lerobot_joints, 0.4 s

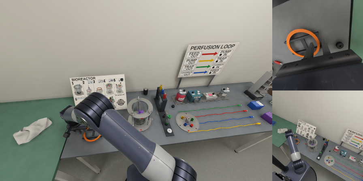R joints -54 64 59 0 58 53, 400 470 45, 0 -1 -100, -1 100 -1, 28. Torso joints 533. Base. Head -7 44. Camera 23 146 763, 72 -8 -69, -11 -99 0
{"j1.pos": -54.1, "j2.pos": 63.7, "j3.pos": 59.0, "j4.pos": 0.1, "j5.pos": 57.6, "j6.pos": 53.2, "grip.pos": 25, "t1.pos": 532.8, "forward.pos": 0.0, "left.pos": 0.0, "turn_left.pos": 0.0, "pan.pos": -6.6, "tilt.pos": 43.6}

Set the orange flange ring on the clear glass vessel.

{"j1.pos": -54.1, "j2.pos": 63.9, "j3.pos": 58.9, "j4.pos": 0.2, "j5.pos": 57.4, "j6.pos": 53.2, "grip.pos": 25, "t1.pos": 532.8, "forward.pos": 0.0, "left.pos": -0.1, "turn_left.pos": 0.0, "pan.pos": -6.5, "tilt.pos": 43.6}
